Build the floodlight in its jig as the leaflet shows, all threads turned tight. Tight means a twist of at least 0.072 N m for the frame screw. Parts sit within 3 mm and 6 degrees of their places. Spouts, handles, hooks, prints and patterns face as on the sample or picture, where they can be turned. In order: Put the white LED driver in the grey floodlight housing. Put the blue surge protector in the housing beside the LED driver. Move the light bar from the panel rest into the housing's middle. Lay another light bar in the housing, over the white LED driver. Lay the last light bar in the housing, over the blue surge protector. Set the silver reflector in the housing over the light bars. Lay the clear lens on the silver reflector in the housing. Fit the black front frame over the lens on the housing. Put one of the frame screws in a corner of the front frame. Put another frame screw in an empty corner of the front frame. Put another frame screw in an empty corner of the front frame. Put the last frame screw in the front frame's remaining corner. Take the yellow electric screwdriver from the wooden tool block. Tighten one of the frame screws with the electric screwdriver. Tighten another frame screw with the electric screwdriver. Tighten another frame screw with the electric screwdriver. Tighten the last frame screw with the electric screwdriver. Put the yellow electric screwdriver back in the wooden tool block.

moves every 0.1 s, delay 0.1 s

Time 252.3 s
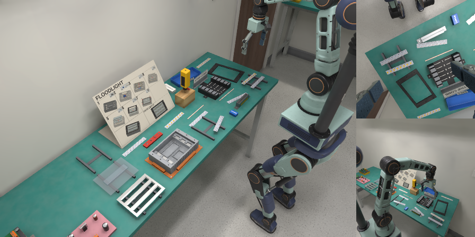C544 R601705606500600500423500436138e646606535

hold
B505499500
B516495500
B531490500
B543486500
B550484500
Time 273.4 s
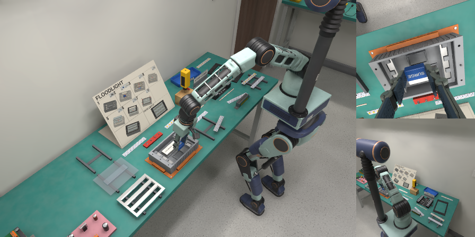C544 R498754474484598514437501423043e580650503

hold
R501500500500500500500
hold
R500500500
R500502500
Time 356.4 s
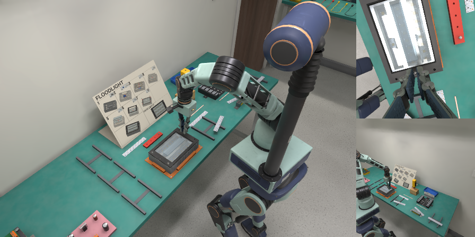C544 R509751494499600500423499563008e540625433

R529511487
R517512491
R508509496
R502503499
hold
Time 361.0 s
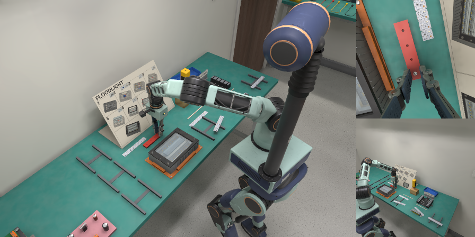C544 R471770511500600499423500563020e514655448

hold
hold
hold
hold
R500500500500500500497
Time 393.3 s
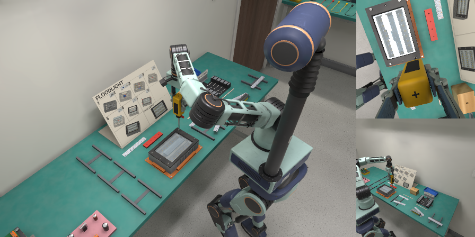C544 R499721506500600500423499563041e522653422

hold
hold
hold
hold
hold
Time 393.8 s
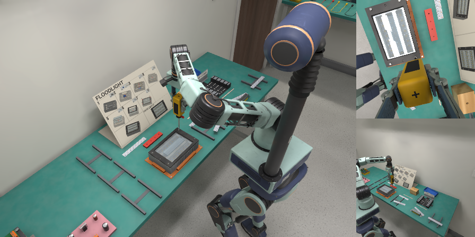C544 R499721506499600500423499563041e522653421

hold
R499508500
hold
hold
R500508500
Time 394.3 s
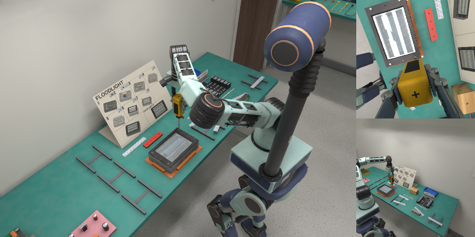C544 R499721506500600500423499563041e522653421

hold
hold
hold
hold
hold
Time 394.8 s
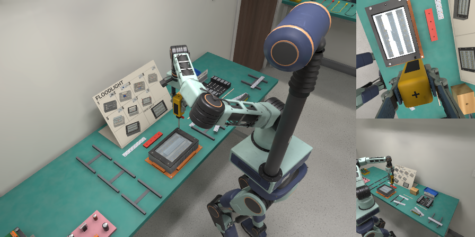C544 R499721506499600501422499563041e522653421

hold
hold
hold
R500502500
R500497500
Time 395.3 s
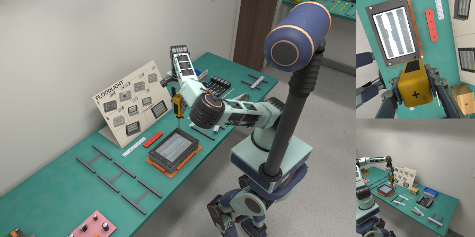C544 R499721506499600501422499562041e523653421

R500496500500498500500
R500495500500495500500
R500493500500496500500
R500493500
R500494500
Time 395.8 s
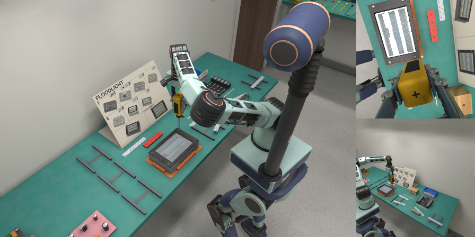C544 R499720507500600500419499558041e523651421

R500494501
R502494509
R503495520
R505496534e489499529
R507497543500501500500e487500538
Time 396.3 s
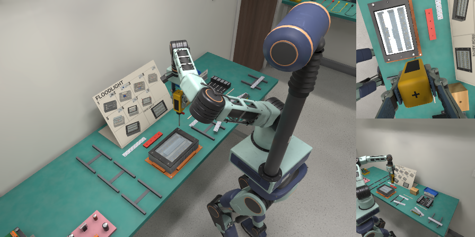C544 R499717512500600500419500558041e521650429

R508496548e488498544
R508494549500501501500e491497545
R508493550501502501500
R508492550
R507491549501501500500
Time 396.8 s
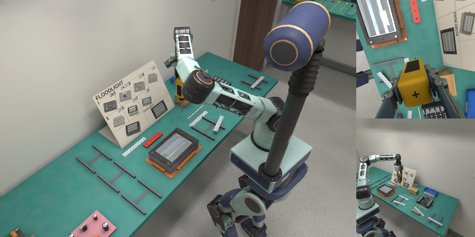C544 R503714539500600500420500560041e516649455

R507492550500501500500e501503549
R507494551500502501500e503506550
R507498550e506507549
R507502548501501501500
R505507544501501500500
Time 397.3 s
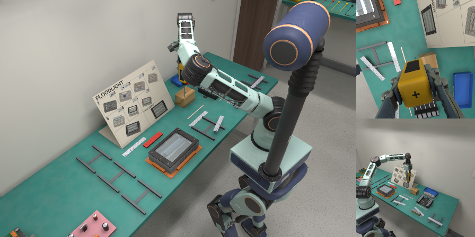C544 R507712566500600499422501562041e518652482

R504509535501501500500
R502509523501501501500
R501504511
hold
hold
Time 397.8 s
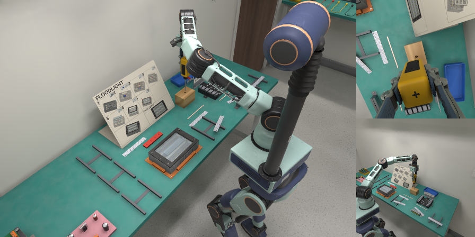C544 R508716580499600499423500563041e521655493

hold
R498502500500500499500
R497506500501500499500
R497510500
R499512499
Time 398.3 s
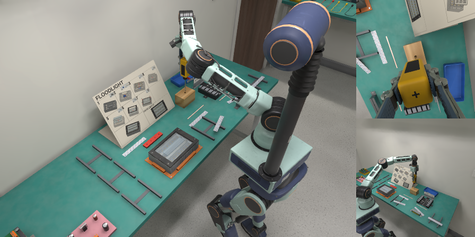C544 R507718580500600501423500563041e520656493

R501516500e495510499
R501521500
R500525500
R500526500
R500520499
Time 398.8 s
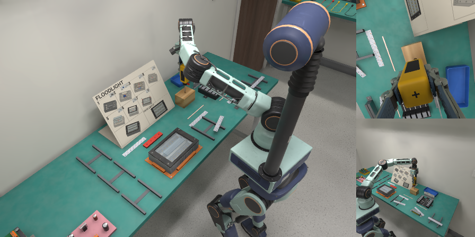C544 R507730580500600500423500563041e517662492

R500513499
R500505500
R500501500
hold
hold
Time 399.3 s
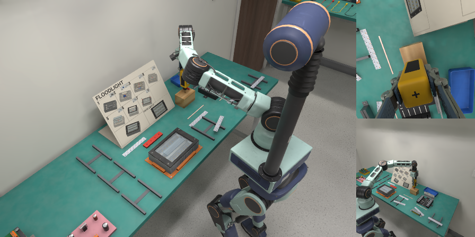C544 R507735580500600501423500563041e517663492

R500499500500500500519
hold
hold
hold
hold
hold
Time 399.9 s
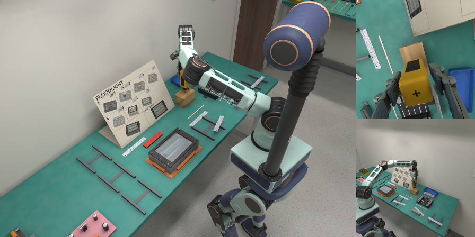C544 R507735580500600501423500563060e517663492

R500495500
R500485500e501497500
R500472500
R500463499
R500457500
R500457500e510485505
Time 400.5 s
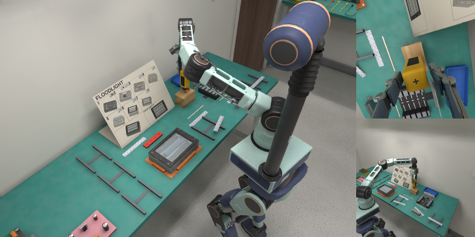C544 R507721580500600501423500563061e519656492

R501463500e509488505
R500473500e507491505
R500483501
R500494500
hold
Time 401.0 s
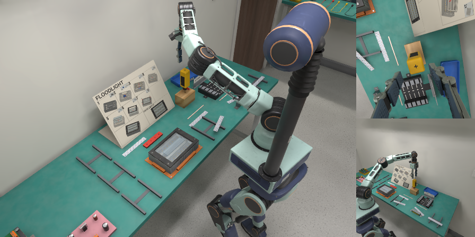C544 R507706580500600501423500563060e523652494

hold
hold
hold
hold
hold
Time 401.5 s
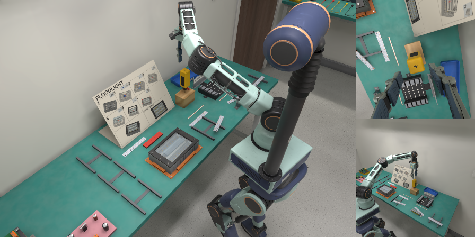C544 R507706580500600501423500563060e523652494

hold
hold
hold
hold
hold
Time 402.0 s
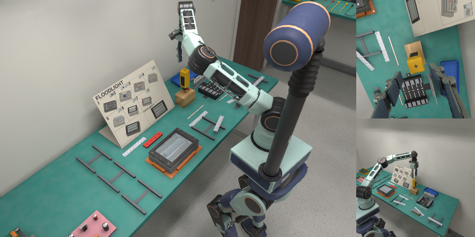C544 R507706580500600501423500563060e523652494

done
